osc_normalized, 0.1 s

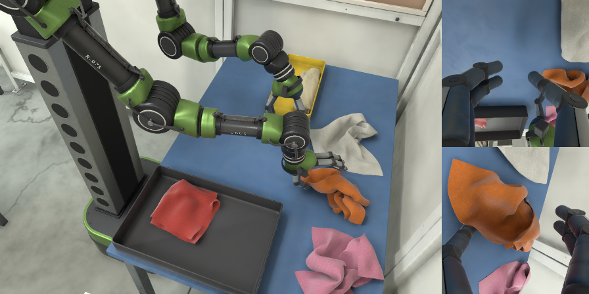R 732 -35 61, 65 35 -67, 59 33 74, 108, tips 0 -63 145, 12 62 147, -12 62 147. L 571 91 117, 8 -17 -98, 100 0 8, 34, tips 0 26 146, 12 -25 146, -12 -25 146. Base. Camera 682 -713 892, -24 61 -75, 93 37 0

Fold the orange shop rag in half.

[0.000, 0.000, 0.000, 0.000, 0.000, 0.000, -0.76, 0.000, 0.000, 0.000, 0.000, 0.000, 0.000, 0.000, 0.000, 0.000, 0.000, 0.000, 0.000, 0.000, 0.000, 0.000, 0.45, 0.000, 0.000, 0.000, 0.000, 0.000, 0.000, 0.000, 0.000, 0.000, 0.000, 0.000, 0.000]
